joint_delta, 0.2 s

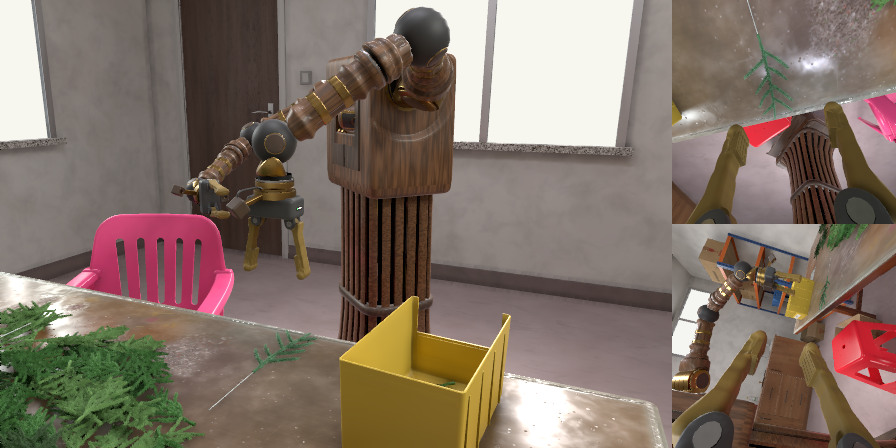R joints 62 24 86 66 -1 -55 -31, 477 40 174, -14 99 1, 0 1 -100, 40. L joints 120 58 26 86 111 53 -122, 458 479 143, 1 0 -100, 71 -70 1, 87. Torso joints 369. Camera 671 1305 417, -35 -91 -23, -93 36 1

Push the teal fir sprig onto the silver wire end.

R500500500500500501500500 L535503499511501533505500
